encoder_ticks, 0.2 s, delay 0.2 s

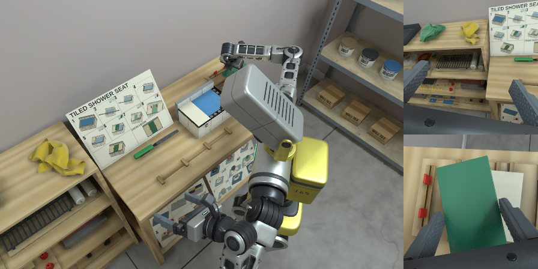R joints 73 97 -78 99 -118 94 108, 296 -629 140, -13 -49 -86, -96 26 -1, 74. L joints 26 67 52 142 -81 99 6, 297 304 430, 89 -28 -37, -42 -81 -41, 110. Torso joints 446. Base. Camera 143 596 1196, 15 -57 -80, -96 -26 0
2880,3152,1155,3178,710,3113,3281,74,2349,2815,2637,3667,1130,3172,2115,110,446,0,0,2048

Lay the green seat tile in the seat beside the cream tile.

2939,3206,1138,3369,706,3119,3209,64,2349,2814,2638,3667,1130,3173,2114,110,446,0,0,2048
